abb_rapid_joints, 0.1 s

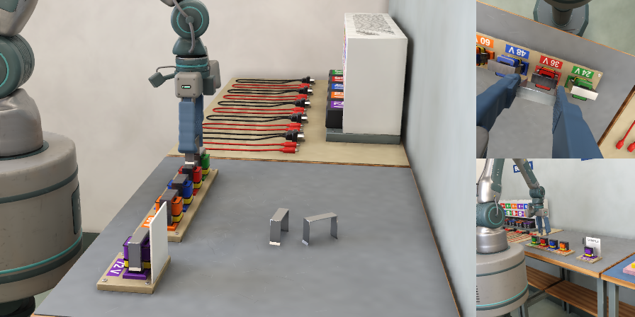R joints 13 15 132 -1 32 10, 407 -86 108, 1 -1 -100, 38 92 0, 59. Torso joints 163. Camera 152 -1392 481, 25 92 -29, 97 -26 0
MoveAbsJ [12.6,15.1,132.1,-0.8,31.8,10.4], vmax, fine, tool0;
g_MoveTo 59.3;
Set_torso [162.7];

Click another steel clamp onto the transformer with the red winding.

MoveAbsJ [12.3,15.3,132.7,-0.1,31.5,10.4], vmax, fine, tool0;
g_MoveTo 30.2;
